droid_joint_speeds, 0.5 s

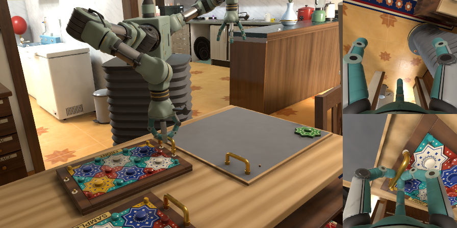R joints 48 116 -80 115 -101 65 -62, 191 -583 70, 3 3 -100, -72 -69 -4, 8, tips 0 -18 132, 9 5 130, -5 5 132. L joints 118 50 -95 112 -109 122 -68, 420 242 299, 0 0 -100, 0 -100 0, 142, tips 0 82 147, 71 -41 147, -71 -41 147. Torso joints 340. Base. Camera 395 -1505 507, -18 92 -34, 98 17 -6

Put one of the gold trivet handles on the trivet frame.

[0.06, 0.00, -0.11, -0.03, 0.10, -0.12, 0.00, 1.00, 0.000, 0.000, 0.000, 0.003, -0.001, 0.002, 0.000, -0.002, 0.002, 0.00, 0.00, 0.00, 0.00, 0.00, 0.00, 0.00, 0.00, 0.000, 0.000, 0.000, 0.000, 0.000, 0.000, 0.000, 0.000, 0.000, 0.000, 0.000, 0.000, 0.000]
